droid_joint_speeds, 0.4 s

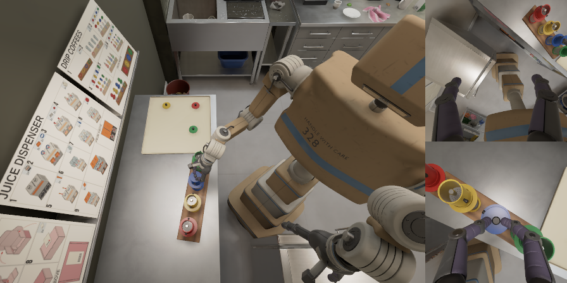R joints 8 9 -1 104 -29 -87 137, 438 -306 188, 41 -11 -91, -27 -96 0, 16, tips 0 -17 146, 0 16 147. L joints 143 6 -121 85 -73 55 -108, 383 143 559, 0 0 -100, 0 -100 0, 126, tips 0 75 146, 0 -74 147. Torso joints 708. Base. Camera 567 -12 1134, -29 -36 -89, -79 62 0

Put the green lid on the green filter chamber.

[0.00, 0.00, 0.00, 0.00, 0.00, 0.00, 0.00, 0.81, 0.000, -0.004, 0.000, 0.000, 0.004, 0.000, 0.00, 0.00, 0.00, 0.00, 0.00, 0.00, 0.00, 0.00, 0.000, 0.000, 0.000, 0.000, 0.000, 0.000, 0.000, 0.000, 0.000, 0.000]
